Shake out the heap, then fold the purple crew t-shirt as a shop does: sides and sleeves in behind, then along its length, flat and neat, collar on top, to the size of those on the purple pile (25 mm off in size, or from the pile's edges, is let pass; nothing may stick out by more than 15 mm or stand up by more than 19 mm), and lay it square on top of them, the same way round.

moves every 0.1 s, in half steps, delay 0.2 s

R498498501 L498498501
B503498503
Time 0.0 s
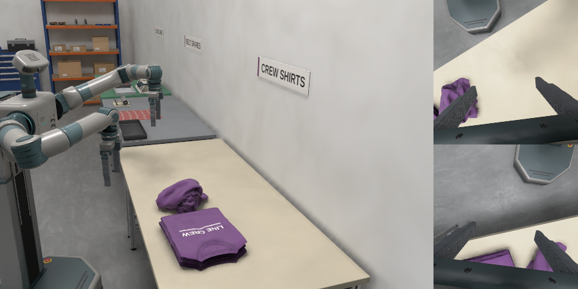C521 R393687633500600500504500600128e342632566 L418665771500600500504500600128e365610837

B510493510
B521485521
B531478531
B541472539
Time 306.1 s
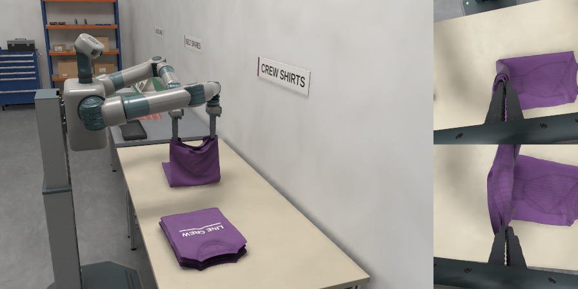C521 R495684769500600500471500596004e473607687 L445684754500600500471500596004e413598830

R510498456 L510498460 B501514503
R511496455500502500500 L511498457 B501514504
R512496452 L511498455499502498500 B501515504
R512498452 L511498455 B501515504
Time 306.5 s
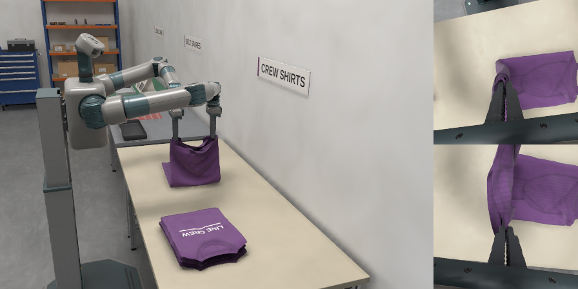C521 R495684769500600500471500596004e474607687 L446684754499600500471500596004e414598830

R515498448498502501500 L513498454499502498500 B501516503
R515498448498502501500 L512498452500502500500e528500455 B501516504
R515498446 L514498451e527496453 B501517504
R514498447500502500500 L513498449500504500500e527498453 B501517504
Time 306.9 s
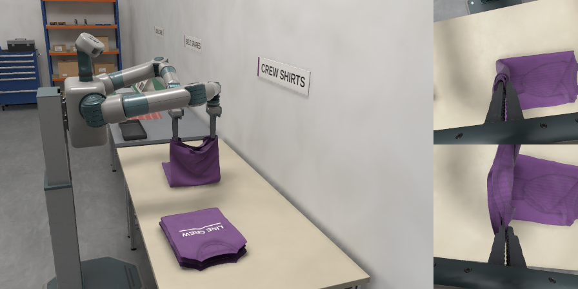C521 R495684769500600500471500596004e474607687 L446684754500600500471500596004e415598831

R515498446 L513498449 B501518504
R515496446500502500500 L513498449 B501518504
R515498444500504500500 L515498448499502498500 B501518504
R515498444 L515498448 B501518505
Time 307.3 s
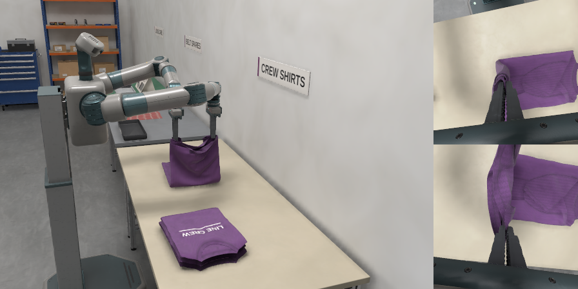C521 R495684769500600500471500596004e474606687 L446684754500600500471500596004e416597831

R515498441 L514498447499502498500 B501518505
R516498443500502500500 L514498447500502500500 B501518504
R516498443 L514498447 B501518504
R514498442498502501500e502498458 L515498446500504500500 B501519505
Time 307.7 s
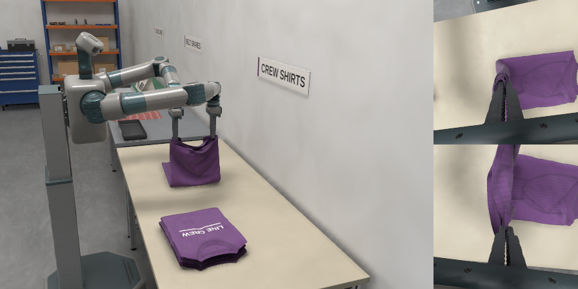C521 R495684769500600500471500596004e473606687 L445684754500600500471500596004e416598832

R515498444498502501500 L515498448 B501519505
R515496444 L513498449 B501518504
R514498447500502500500 L513498449499502498500 B501518504
R516498443500504500500 L515498448 B501518504
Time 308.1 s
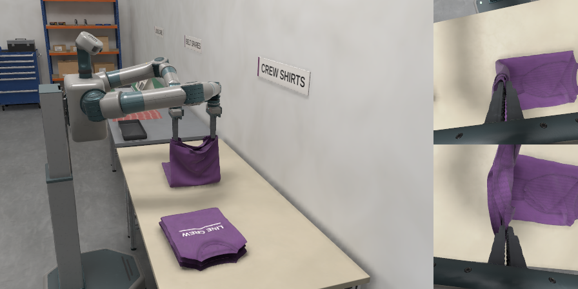C521 R495684769500600500471500596004e472606688 L446684754499600500471500596004e416599832

R516498443 L515498448499504498500 B501518504
R514496447 L513498449 B501518504
R514496447499502498500 L514498451 B501517505
R513496449499502498500 L512498452500502500500 B501517505
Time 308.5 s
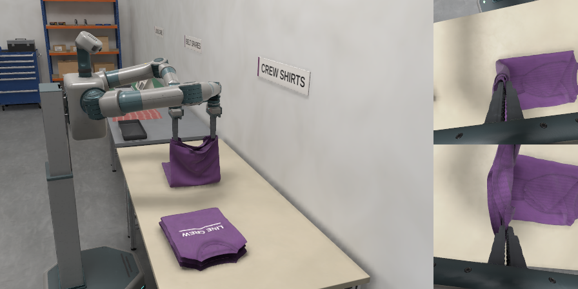C521 R495684769500600500472500596004e470606688 L446684754500600500471500596004e416600832

R515498448 L513498454e511500450 B501517504
R513498449500502500500 L512498452500502500500e511502450 B501517503
R512498452 L511498455 B501515504
R512496452500502500500 L510498456499502498500 B501515504
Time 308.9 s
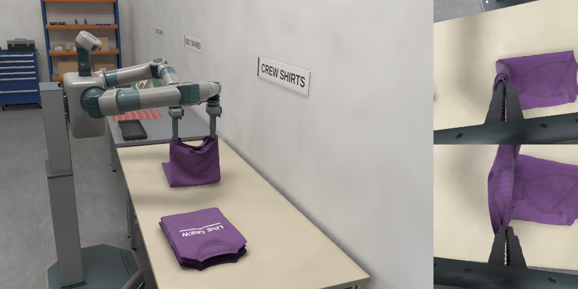C521 R495684769500600500471500596004e467606689 L446684754499600500471500596004e414601832

R511498455500502500500 L511498457 B501515504
R511498455 L510498460499502498500 B501514503
R510498460500502500500e495496475 L509498463 B501513503
R509498458e495496475 L509498463500502500500 B500513503
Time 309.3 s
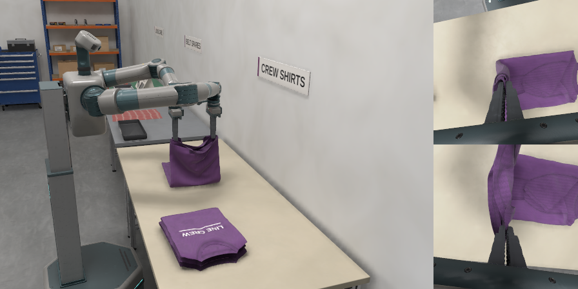C521 R495684769500600500471500596004e465607690 L446684754500600500471500596004e413601831

R508498461500502500500e495500475 L507498464 B500513503
R507496464 L507496467 B501512503
R507496467499502498500 L506498469499502498500 B501511503
R509498470 L509498472 B501510503
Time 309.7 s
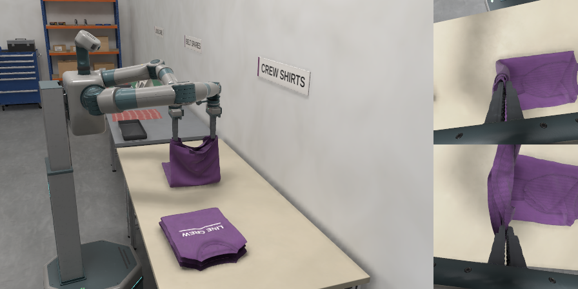C521 R495684769500600500471500596004e462606690 L445684754499600500471500596004e411602830

R507498471 L508498473 B500509502
R505496472500502500500 L504496475502502499500 B501508502
R504496475 L503498476 B500508502
R503496477 L503498480 B500507502
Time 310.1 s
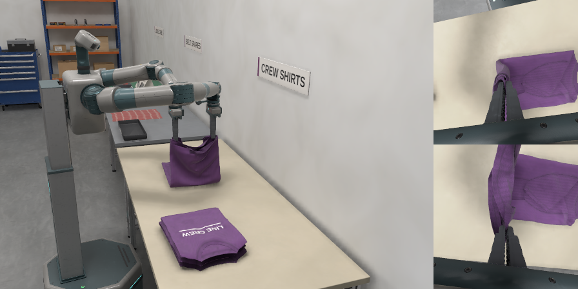C521 R495684769500600500472500596004e460607691 L446684754500600500471500596004e409603830

R504498482 L503498485 B500506501
R503498485 L501498486 B501505501
R502498487 L502498487 B501505501
R501498490 L501498490 B500504501
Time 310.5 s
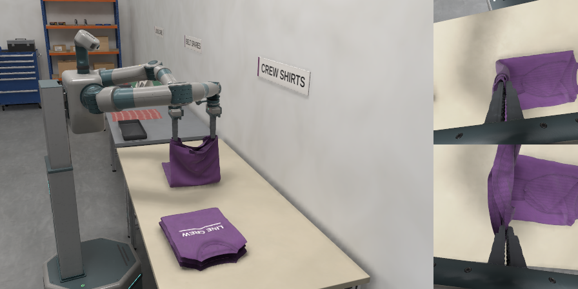C521 R495684768500600500472500596004e459607691 L445684753500600501471499596004e408603828

R501498493
R497496495 L497496495 B500501500
R497496495
L499498498
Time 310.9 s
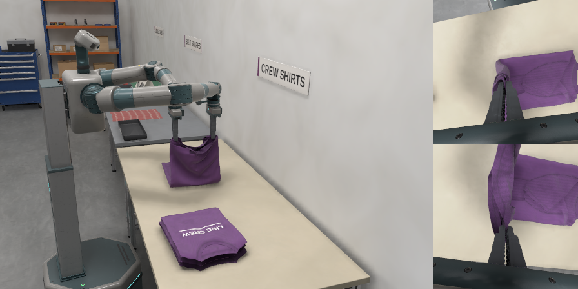C521 R495684768500600500471500596004e458607692 L445684753500600500471500596004e407604828

R498498501
hold
hold
hold
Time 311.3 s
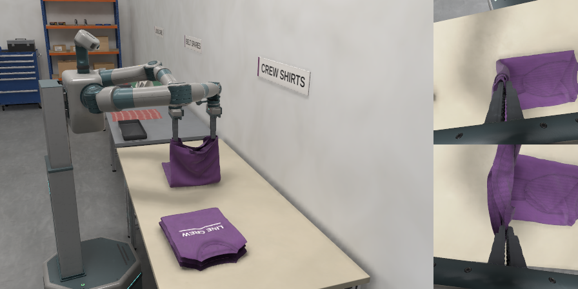C521 R495684768500600500472500596004e458607691 L446684753500600501471499596004e407604828

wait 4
R495502507 L495504507
R493510516499500498500 L493510516497500499500
R491518528496500497500 L488520527
R489526538495500496500 L486526537495500498500
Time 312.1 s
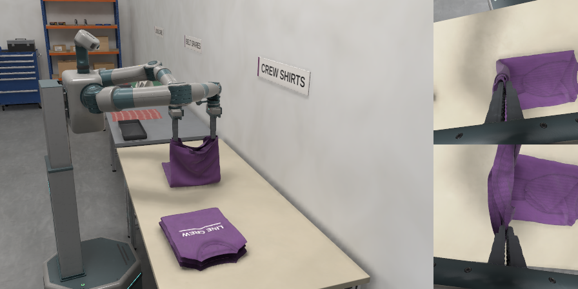C521 R495685768500600500472500596004e458607692 L446684753500600501471499596004e407604828

R487532546494500494500 L485532543495500498500
R486534549494500494500 L483536548492500498500
R486536549494500494500 L483540548
R486538549495500496500 L482540549492500498500
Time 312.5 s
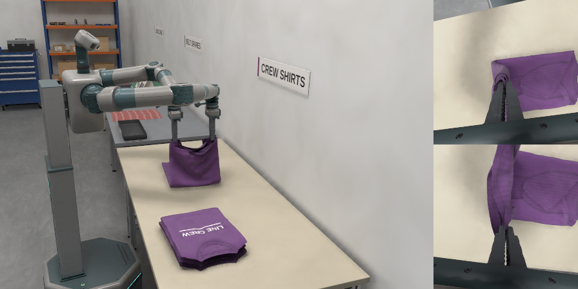C521 R494689774502600498472503596004e459609697 L444689759501600498471502596004e408606835

R485538552495500496500 L482540549
R485538552494500494500 L482538549493500499500
R485538552494498494500 L483538551495500498500
R485538552494498494500 L484538550492500498500
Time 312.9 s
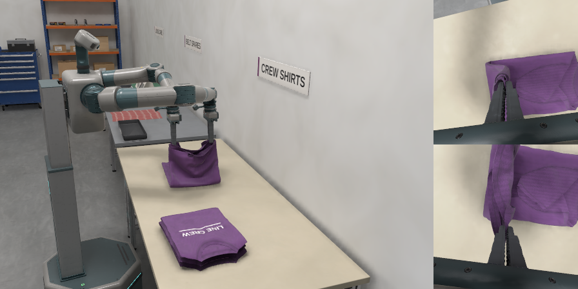C521 R492696782505600494472507596004e461611706 L442696767502600494471506596004e407609846

R485536552496498493500 L482540549
R484536550496500493500 L483540548494500497500
R484538550494500494500e501516568 L482540549495500498500
R485538552495500496500 L483538548493500499500
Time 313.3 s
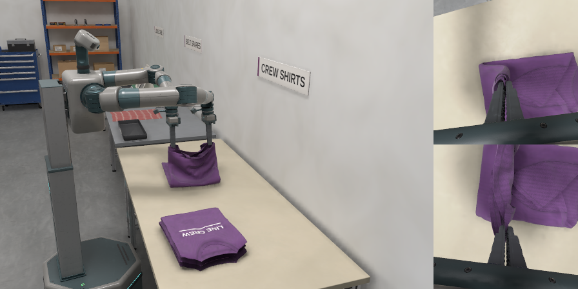C521 R490702790508599491471511595004e463614715 L439702775503599490472510595004e405614856

R485538552495500496500 L483538551493500499500
R487536551494500494500 L482538549492500498500
R486538549494500494500 L482540549494500497500
R484536550494500494500 L483538548494500497500
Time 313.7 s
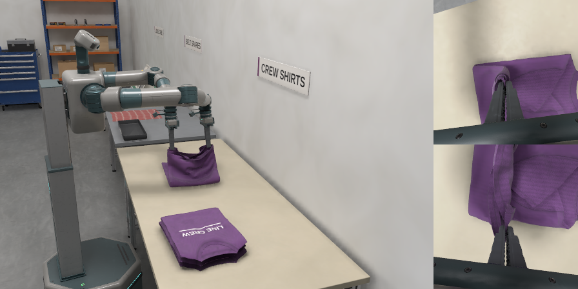C521 R488709799510599488472514595004e463617726 L437709782504599486472514595004e402618865

R484536550494500494500 L483538548494500497500e474524556
R484538550493500495500 L483538548492500498500
R484538550493498495500 L484538550492500498500
R483538551494498497500 L483538551492500498500
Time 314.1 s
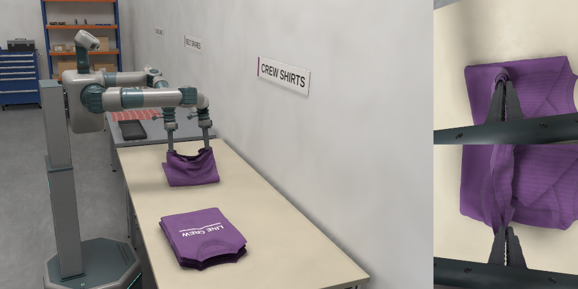C521 R486715807513598485472518594004e462620736 L435716790506598483472518594004e398623875

R482538549494500497500 L483540551492500498500
R482538549493500495500 L483540548492500498500
R483536548491500496500 L483538548492500498500
R483538548491500496500 L483538548492500498500
